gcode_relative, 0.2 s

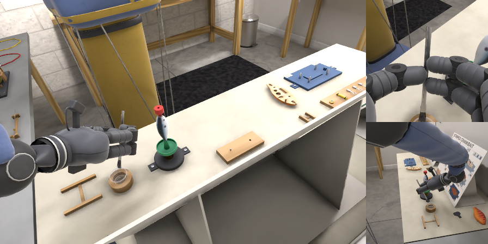R 612 -175 121, -54 63 -56, 76 65 0, 0, tips 0 -12 158, 15 9 160, -15 8 160. Base. Camera 1037 -197 484, -68 30 -66, 48 87 -10

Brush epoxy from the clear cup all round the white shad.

G91 G1 X-30.6 Y17.9 Z22.6 A-7.8 B-7.2 C8.1 S0.5
M100 (thumb) 0.0 -1.3 1.2
